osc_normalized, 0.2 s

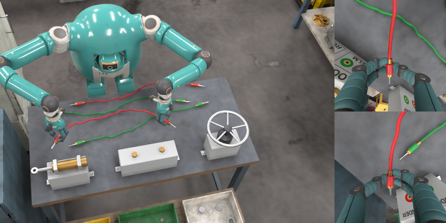R 488 -312 97, 11 -5 -99, 53 85 2, 9, tips 0 -14 144, 12 11 146, -12 13 146. L 508 205 115, 11 6 -99, -64 77 -2, 9, tips 0 13 145, 12 -12 146, -12 -14 146. Base. Camera 1458 -121 1681, -53 18 -83, 24 97 6

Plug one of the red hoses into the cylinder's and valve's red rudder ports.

[0.040, -0.006, 0.012, -0.014, 0.004, 0.182, 1.00, 0.000, 0.000, 0.000, 0.000, 0.000, 0.000, 0.000, 0.000, 0.000, 0.015, -0.228, -0.013, 0.007, 0.005, -0.217, 1.00, 0.000, 0.000, 0.000, 0.000, 0.000, 0.000, 0.000, 0.000, 0.000, 0.000, 0.000, 0.000]
